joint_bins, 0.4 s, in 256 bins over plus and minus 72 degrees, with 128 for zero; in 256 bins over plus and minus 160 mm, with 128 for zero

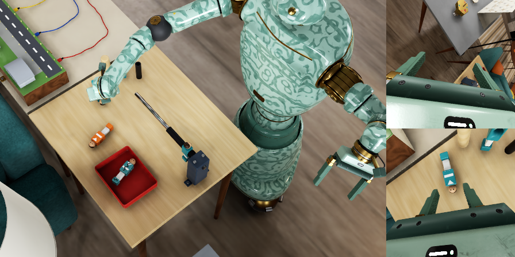R joints 83 26 -80 44 96 -120 -12, 609 -390 76, -13 -45 -88, -95 32 -3, 56. L joints -19 79 76 127 133 -127 -66, 371 468 397, 63 8 -77, 56 -74 38, 110. Torso joints 304. Base. Camera 1071 581 1688, -35 -35 -87, -76 64 5

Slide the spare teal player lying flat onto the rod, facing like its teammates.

127 130 126 129 126 125 125 129 128 128 128 128 128 128 128 255 128 128 128 128
